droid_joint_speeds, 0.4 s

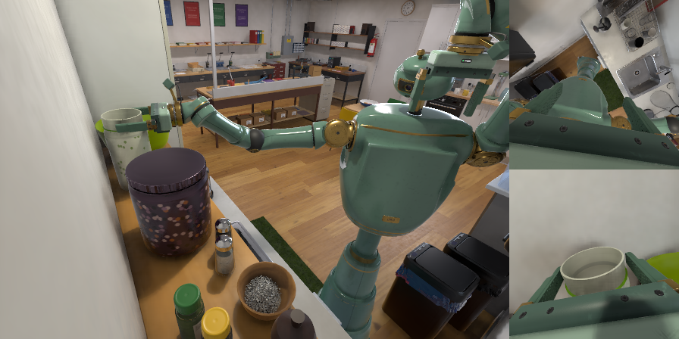R joints 26 77 18 76 30 -59 51, 387 -841 206, 53 -85 -2, -85 -53 1, 110. L joints 151 -6 -98 54 -90 148 -171, 281 -52 278, 0 0 -100, 0 -100 0, 110. Torso joints 723. Camera 944 -354 449, -84 -18 -52, -22 97 2

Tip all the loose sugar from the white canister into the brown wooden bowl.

[-0.32, -0.39, 0.75, 0.70, 0.05, -0.61, -0.16, 0.00, 0.00, 0.00, 0.00, 0.00, 0.00, 0.00, 0.00, 0.00, 0.000]
